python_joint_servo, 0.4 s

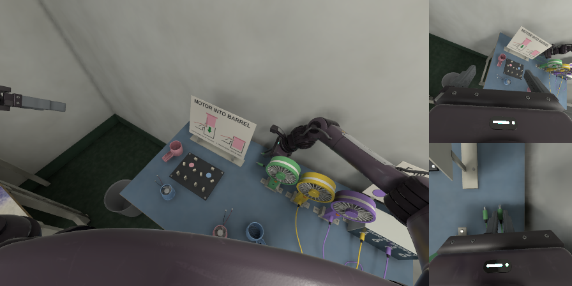R joints 53 35 -70 61 -56 -3 34, 576 -162 44, 15 41 -90, 94 -34 0, 11. L joints 46 135 -55 117 -28 45 -72, 380 470 435, 56 -39 -73, -22 -92 32, 110. Torso joints 841. Base. Camera 126 13 741, 56 9 -82, 15 -99 0
right.servo_j([0.918, 0.606, -1.226, 1.070, -0.976, -0.057, 0.585])
right.gripper.move(0.011)
left.servo_j([0.811, 2.349, -0.967, 2.044, -0.489, 0.788, -1.262])
left.gripper.move(0.110)
torso.move(0.841)
base.move(0.000, 0.000, 0.000)

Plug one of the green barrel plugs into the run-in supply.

right.servo_j([1.041, 0.725, -1.169, 1.323, -1.165, -0.073, 0.776])
right.gripper.move(0.000)
left.servo_j([0.810, 2.348, -0.965, 2.044, -0.490, 0.789, -1.261])
